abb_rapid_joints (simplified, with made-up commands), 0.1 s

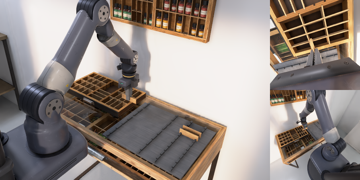R joints -2 52 81 -1 46 -87, 553 15 66, 0 -1 -100, 100 -1 0, 3. Torso joints 506. Base. Camera -343 -670 780, 70 50 -51, 60 -80 3
MoveAbsJ [-1.9,52.0,81.4,-0.6,46.4,-87.3], v10, fine, tool0;
g_MoveTo 2.8;
Set_torso [505.8];
Set_base [0.0,0.0,0.0];

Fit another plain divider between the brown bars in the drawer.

MoveAbsJ [-7.6,53.6,77.9,-0.3,48.3,-81.8], v400, fine, tool0;
g_MoveTo 0.0;
